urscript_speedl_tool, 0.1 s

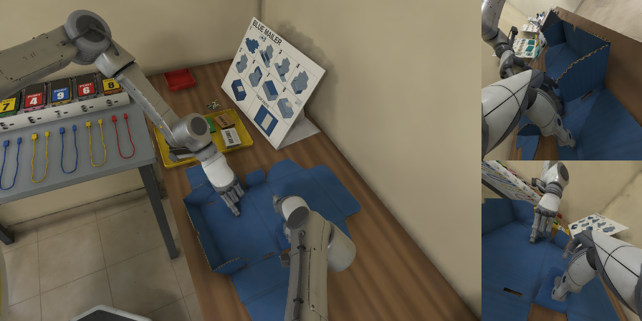R 103 744 463, -11 94 32, -31 -34 89, 27, tips 15 21 122, 17 80 124, 7 47 80, -10 44 71. L -37 780 574, 29 95 14, -48 2 88, 82, tips 9 11 133, 26 -116 134, 7 -59 134, -12 -60 131. Base. Camera 795, 0 74 68, 100 1 0

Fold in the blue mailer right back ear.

speedl(in_tool([0.006, 0.029, 0.124, 0.00, 0.00, 0.00]), a=5) # right
rq_move(192) # right
set_thumb([0.000, 0.000, 0.000]) # right
set_index([0.000, 0.000, 0.000]) # right
set_middle([0.000, 0.000, 0.000]) # right
set_ring([0.000, 0.000, 0.000]) # right
speedl(in_tool([0.000, 0.000, 0.000, 0.00, 0.00, 0.00]), a=5) # left
rq_move(65) # left
set_thumb([0.000, 0.000, 0.000]) # left
set_index([-0.006, 0.019, 0.006]) # left
set_middle([-0.010, 0.016, -0.006]) # left
set_ring([0.000, 0.000, 0.000]) # left
set_base([0.000, 0.000, 0.00])
